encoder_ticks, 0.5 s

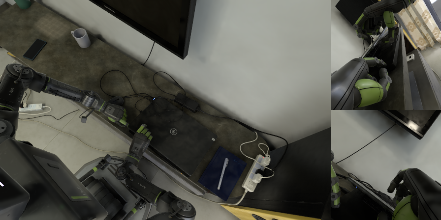R joints 43 22 -112 102 -54 -81 110, 399 30 69, 70 24 -67, 63 22 74, 25, tips 17 20 106, 17 74 108, 6 44 74, -10 40 66, -21 39 59. L joints 50 57 -105 90 8 25 39, 371 163 -7, 14 -41 -90, -30 85 -43, 0, tips 33 -78 95, 29 -113 120, 5 -40 64, -10 -38 58, -22 -37 55. Torso joints 227. Camera 257 -230 1029, 28 25 -93, 67 -74 0
2538,2297,773,3213,1436,1132,3299,25,17,20,106,17,74,108,6,44,74,-10,40,66,-21,39,59,2619,2693,859,3071,2141,2331,2493,0,33,-78,95,29,-113,120,5,-40,64,-10,-38,58,-22,-37,55,227

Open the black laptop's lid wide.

2535,2291,778,3210,1440,1128,3295,25,17,19,107,17,74,107,6,44,74,-10,40,66,-21,39,59,2610,2685,861,3058,2141,2329,2488,0,33,-78,95,29,-106,123,5,-40,65,-10,-38,58,-21,-37,55,227
